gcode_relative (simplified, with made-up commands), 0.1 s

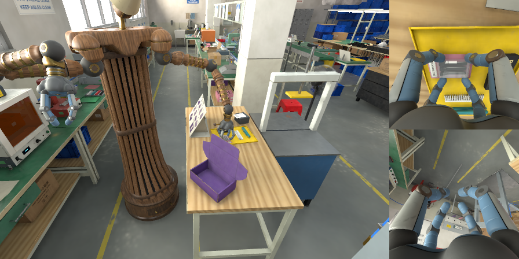R 550 -468 632, 45 -22 -87, 67 72 17, 37, tips 0 -28 179, 28 -1 179, 0 28 178, -28 0 179. L 419 634 28, 0 0 -100, -95 -32 0, 74, tips 0 47 178, 45 3 177, -3 -46 177, -46 -3 178. Base. Camera 1403 -407 1019, -69 48 -54, 58 82 0

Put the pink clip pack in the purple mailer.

T1 G91 G1 X0.0 Y0.0 Z0.0 A0.0 B0.0 C0.0 S36.9
T2 G91 G1 X0.0 Y0.0 Z21.0 A0.0 B0.0 C0.0 S58.9
